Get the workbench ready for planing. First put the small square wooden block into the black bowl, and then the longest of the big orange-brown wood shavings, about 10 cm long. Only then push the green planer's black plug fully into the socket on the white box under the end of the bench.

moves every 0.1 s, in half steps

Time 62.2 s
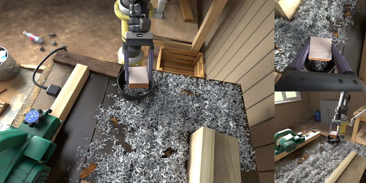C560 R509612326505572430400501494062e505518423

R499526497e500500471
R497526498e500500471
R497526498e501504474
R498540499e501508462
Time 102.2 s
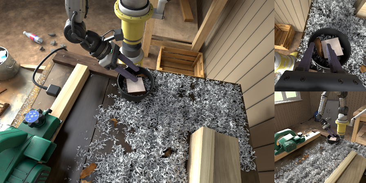C560 R509622339573568492489500401037e479515374

hold
hold
hold
hold
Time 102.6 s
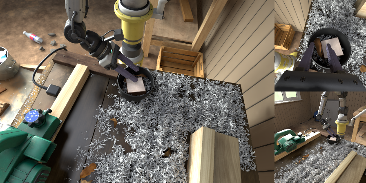C560 R509622339573568492489500401037e479515374

hold
hold
hold
hold
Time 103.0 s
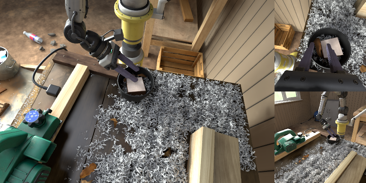C560 R509622339573568492489500401037e479515374

hold
hold
hold
hold
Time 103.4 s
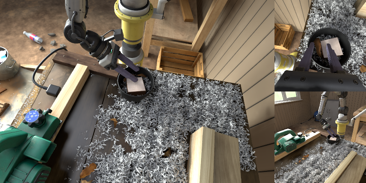C560 R509622339573568492489500401037e479515374

hold
hold
hold
hold
